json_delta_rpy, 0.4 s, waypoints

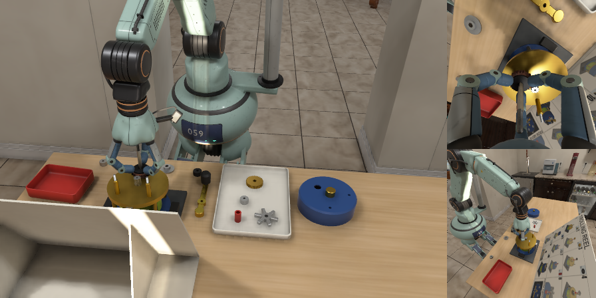R 532 2 109, 0 -1 -100, 99 12 0, 27, tips 0 -24 133, 18 10 133, -18 10 133. Base. Camera 1197 334 661, -80 -18 -57, -22 98 0

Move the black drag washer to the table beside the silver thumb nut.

{"arm": {"position": {"x": -0.1, "y": 0.0, "z": 5.8}, "grip": 0.08, "thumb": {"thumb_x": 0.0, "thumb_y": 4.6, "thumb_z": -2.3}, "index": {"index_x": -6.9, "index_y": -4.0, "index_z": -5.0}, "middle": {"middle_x": 8.1, "middle_y": -3.9, "middle_z": -5.0}}}
